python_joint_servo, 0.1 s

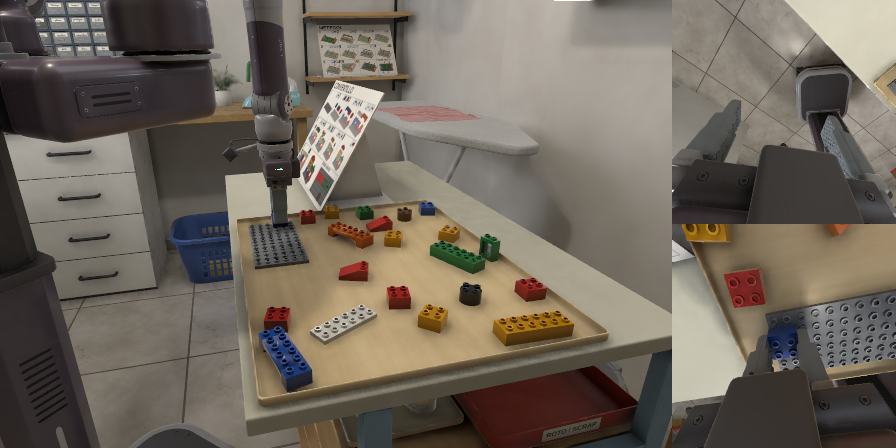R joints -15 37 61 79 3 3 57, 347 -113 37, 0 0 -100, -71 -70 0, 31. L joints 12 17 16 108 0 39 -28, 410 264 312, -1 0 -100, -27 -96 0, 94. Torso joints 815. Base. Camera -341 -677 362, 79 49 -37, 52 -85 -2
right.servo_j([-0.254, 0.640, 1.071, 1.377, 0.050, 0.057, 0.997])
right.gripper.move(0.031)
left.servo_j([0.206, 0.295, 0.277, 1.892, -0.002, 0.683, -0.480])
left.gripper.move(0.094)
torso.move(0.815)
base.move(0.000, 0.000, 0.000)

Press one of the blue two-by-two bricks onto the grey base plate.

right.servo_j([-0.256, 0.677, 1.082, 1.333, 0.011, 0.057, 1.036])
right.gripper.move(0.019)
left.servo_j([0.206, 0.303, 0.271, 1.890, -0.002, 0.684, -0.479])
